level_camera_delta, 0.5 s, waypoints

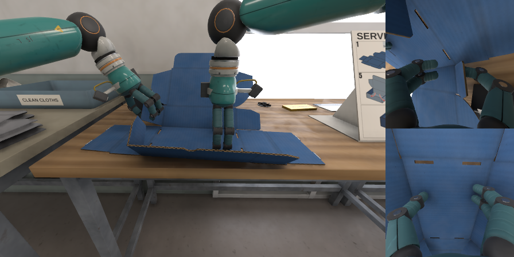R 63 180 324, 0 100 0, -3 0 -100, 86, tips 0 -52 146, 12 52 146, -12 51 146. L -118 157 396, 48 88 7, -70 33 64, 41, tips 0 30 130, 12 -28 131, -12 -28 130. Base. Head -1 26. Camera 199, 0 44 90, 100 0 0

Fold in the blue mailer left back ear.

R500514498501500500506t500497499i500503500m500503500 L570505493503454512498t500498499i500500501m500501500 B500500500
